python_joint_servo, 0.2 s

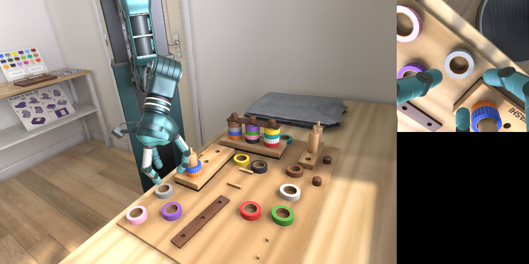R joints -5 -9 120 -29 -83 -135, 367 -28 78, 0 1 -100, -72 69 1, 56, tips 0 -36 152, 31 18 152, -31 18 152. Torso joints 724. Base. Camera 893 -65 436, -87 22 -45, 29 95 -10
arm.servo_j([-0.080, -0.158, 2.101, -0.498, -1.453, -2.364])
arm.gripper.move(0.056)
arm.move_thumb(0.000, -0.036, 0.152)
arm.move_index(0.031, 0.018, 0.152)
arm.move_middle(-0.031, 0.018, 0.152)
torso.move(0.724)
base.move(0.000, 0.000, 0.000)

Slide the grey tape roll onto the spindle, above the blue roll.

arm.servo_j([-0.045, -0.163, 2.007, -0.517, -1.364, -2.308])
arm.move_index(0.031, 0.019, 0.152)
